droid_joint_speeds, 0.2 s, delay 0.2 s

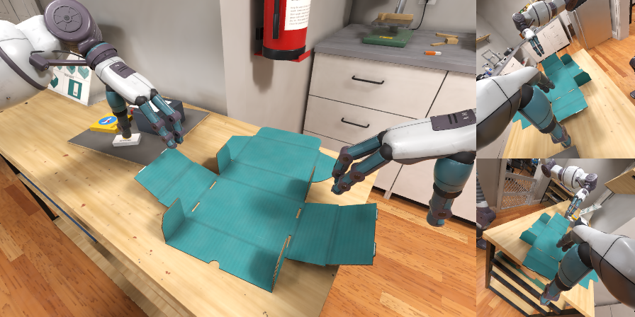R joints 52 49 -28 95 96 -86 -67, 640 -282 141, 0 11 -99, -5 99 11, 119, tips 22 -13 152, 29 129 153, 5 129 154. L joints 50 45 -28 104 89 -81 -53, 619 202 139, 1 -10 -99, -5 99 -10, 119, tips 22 13 152, 30 -130 153, 6 -130 154. Torso joints 501. Base. Camera 298 -212 441, 68 39 -62, 47 -88 -3

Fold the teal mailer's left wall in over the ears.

[-0.14, -0.01, -0.01, 0.38, -0.16, 0.21, 0.22, 0.17, 0.003, 0.035, 0.001, 0.000, -0.037, 0.002, 0.000, -0.034, -0.001, 0.13, -0.11, -0.10, -0.09, -0.09, -0.04, 0.06, 0.14, 0.005, -0.032, 0.002, 0.000, 0.032, 0.002, 0.000, 0.033, 0.000, 0.000, 0.000, 0.000, 0.00]
